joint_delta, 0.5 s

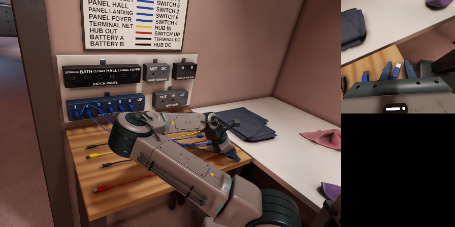R joints 15 76 -84 124 48 41 49, 25 -428 18, -69 -16 -70, -21 98 -1, 34. Torso joints 404. Base. Camera 301 334 555, 2 -89 -45, -99 -8 11

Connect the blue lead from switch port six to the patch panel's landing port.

R488508499490494517519500 B500500500
